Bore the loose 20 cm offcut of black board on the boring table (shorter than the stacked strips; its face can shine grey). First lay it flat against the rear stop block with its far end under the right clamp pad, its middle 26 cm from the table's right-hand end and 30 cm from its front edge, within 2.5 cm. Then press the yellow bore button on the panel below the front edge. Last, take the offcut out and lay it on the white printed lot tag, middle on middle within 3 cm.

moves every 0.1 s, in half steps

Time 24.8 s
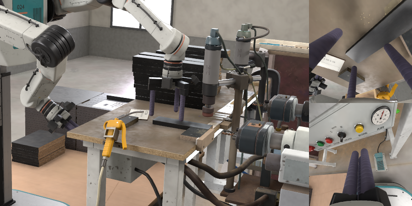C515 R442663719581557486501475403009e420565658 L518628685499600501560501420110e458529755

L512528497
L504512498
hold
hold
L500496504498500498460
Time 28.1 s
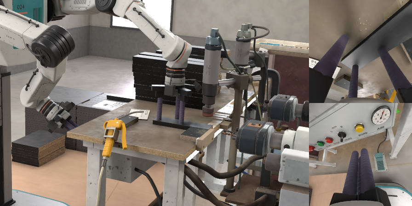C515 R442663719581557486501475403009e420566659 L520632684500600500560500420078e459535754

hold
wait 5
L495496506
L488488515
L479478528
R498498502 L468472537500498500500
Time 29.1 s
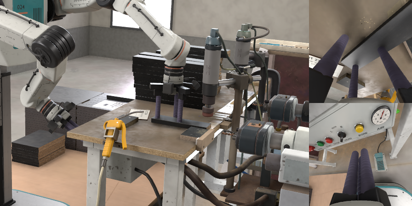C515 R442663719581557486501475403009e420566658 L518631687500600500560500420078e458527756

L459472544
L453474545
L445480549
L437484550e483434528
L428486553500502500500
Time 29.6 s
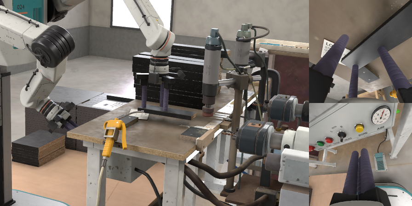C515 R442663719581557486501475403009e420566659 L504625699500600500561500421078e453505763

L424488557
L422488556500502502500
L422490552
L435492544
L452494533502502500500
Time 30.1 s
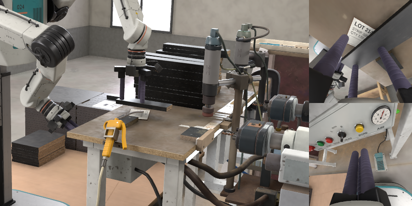C515 R441663719581557486501475403009e420566659 L484623713500600500560499420078e444488769

L474494517
hold
L498498502
hold
hold
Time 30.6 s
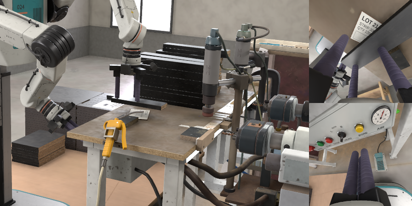C515 R442663719581557486501475403009e420565659 L481623715500600501559500419078e442486769

hold
hold
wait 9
L500516502e516516498
L500536502
L500542500
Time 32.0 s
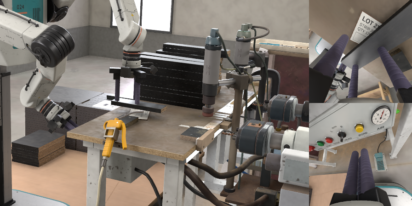C515 R441663719581557486501475403009e420565659 L481625715500600501559500419078e444489769

L500532500498500500518
L498516502
L498504502
hold
hold
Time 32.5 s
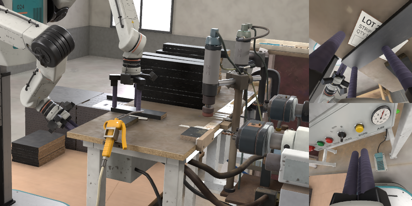C515 R442663719581557486501475403009e420565659 L481632715500600500559500419096e446492767

hold
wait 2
L498476502
L496450504
L485424509
L471412513
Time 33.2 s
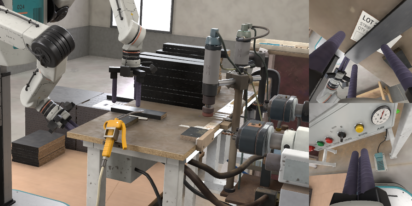C515 R442663719581557486501475403009e420565659 L481625715500600500559500419096e442485771

L454412521e457442542
L441422528e455444544
L445438525e460456536
L458456520e469472525
L477478512e487488513
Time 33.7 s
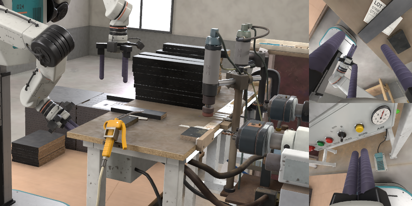C515 R441663719581557486501475403009e420565659 L467604721501600499559499419096e429471781

L492494503e502500502
Le506504497
hold
hold
hold
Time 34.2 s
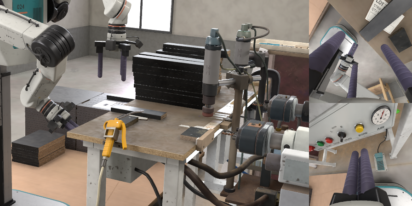C515 R442663719581557486501475403009e420565659 L467603722500600500559500419096e429470782

hold
hold
hold
hold
hold
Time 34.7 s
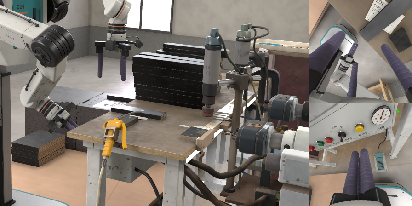C515 R442663719581557486501475403009e420565659 L467603722500600500559500419096e429470782

hold
hold
hold
hold
hold
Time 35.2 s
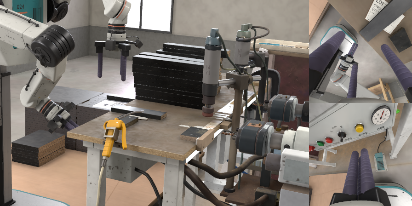C515 R442663719581557486501475403009e420565659 L467603722500600500559500419096e429470782

done
